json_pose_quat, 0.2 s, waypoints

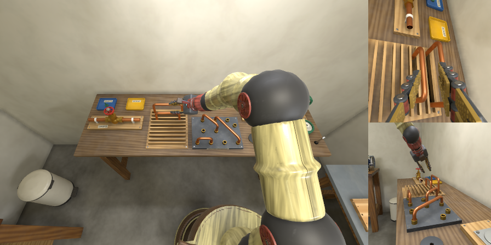R 583 422 1041, 23 69 -69, 86 17 47, 32. Camera 45 214 1774, 53 14 -84, 27 -96 0
{"arm": {"position": [0.583, 0.422, 1.041], "rotation": [0.105, -0.516, -0.759, -0.382], "gripper": 0.032}}

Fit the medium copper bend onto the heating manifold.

{"arm": {"position": [0.580, 0.439, 1.014], "rotation": [0.106, -0.488, -0.776, -0.385]}}
